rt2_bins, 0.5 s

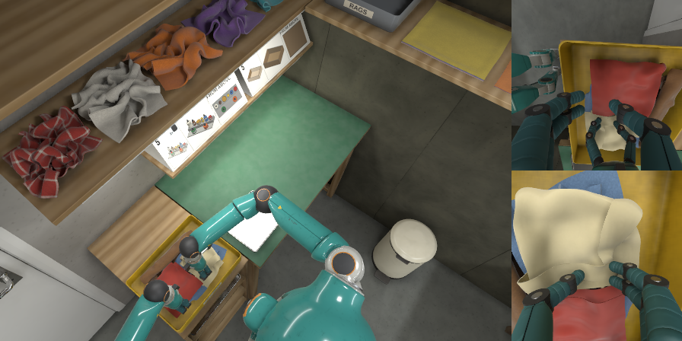R 458 -11 31, -3 4 -100, -100 0 3, 34, tips 0 -26 146, 12 25 147, -12 25 147. L 421 118 110, 0 -14 -99, 100 0 0, 34, tips 0 26 146, 12 -25 147, -12 -25 147. Base. Camera 67 161 1422, 31 -41 -86, -79 -62 1

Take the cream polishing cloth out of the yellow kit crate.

0 128 128 124 128 128 128 186 128 129 127 128 128 128 128 128 128 128 128 128 128 128 128 185 128 128 128 128 128 128 128 128 128 128 128 128
